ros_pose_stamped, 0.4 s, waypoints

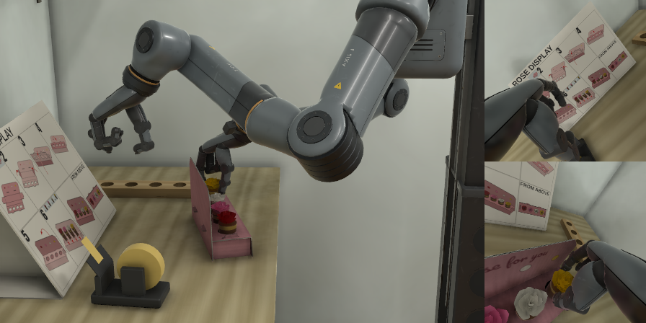R 436 -100 85, 10 9 -99, 79 -61 2, 19, tips 16 21 123, 25 67 125, 6 45 64, -14 42 57. L 555 177 236, -8 1 -100, -99 12 8, 28, tips 18 -16 108, 27 -77 109, 6 -44 75, -13 -40 67. Base. Camera 190 1409 618, 11 -95 -30, -99 -11 -1
right_pose: {position: {x: 0.4356, y: -0.0996, z: 0.0845}, orientation: {x: -0.894, y: -0.443, z: -0.064, w: 0.020}}
right_gripper: {position: 0.0193}
right_thumb: {thumb_x: 0.0162, thumb_y: 0.0207, thumb_z: 0.1234}
right_index: {index_x: 0.0254, index_y: 0.0674, index_z: 0.1249}
right_middle: {middle_x: 0.0056, middle_y: 0.0455, middle_z: 0.0638}
right_ring: {ring_x: -0.0135, ring_y: 0.0423, ring_z: 0.0567}
left_pose: {position: {x: 0.5547, y: 0.1766, z: 0.2358}, orientation: {x: 0.662, y: -0.749, z: -0.030, w: 0.025}}
left_gripper: {position: 0.0281}
left_thumb: {thumb_x: 0.0176, thumb_y: -0.0158, thumb_z: 0.1078}
left_index: {index_x: 0.0267, index_y: -0.0769, index_z: 0.1085}
left_middle: {middle_x: 0.0056, middle_y: -0.0439, middle_z: 0.0749}
left_ring: {ring_x: -0.0131, ring_y: -0.0399, ring_z: 0.0666}
base: {forward: 0.0000, left: 0.0000, turn_left: 0.000}

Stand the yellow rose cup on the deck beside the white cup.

right_pose: {position: {x: 0.4348, y: -0.0999, z: 0.0644}, orientation: {x: -0.894, y: -0.443, z: -0.065, w: 0.020}}
right_gripper: {position: 0.0043}
right_thumb: {thumb_x: 0.0186, thumb_y: 0.0328, thumb_z: 0.1214}
right_index: {index_x: 0.0244, index_y: 0.0558, index_z: 0.1219}
right_middle: {middle_x: 0.0056, middle_y: 0.0447, middle_z: 0.0643}
right_ring: {ring_x: -0.0133, ring_y: 0.0416, ring_z: 0.0575}
left_pose: {position: {x: 0.5546, y: 0.1767, z: 0.2358}, orientation: {x: 0.662, y: -0.749, z: -0.030, w: 0.025}}
left_gripper: {position: 0.0283}
left_thumb: {thumb_x: 0.0176, thumb_y: -0.0160, thumb_z: 0.1079}
left_index: {index_x: 0.0267, index_y: -0.0770, index_z: 0.1085}
left_middle: {middle_x: 0.0056, middle_y: -0.0439, middle_z: 0.0754}
left_ring: {ring_x: -0.0132, ring_y: -0.0398, ring_z: 0.0666}
base: {forward: 0.0001, left: 0.0000, turn_left: 0.000}
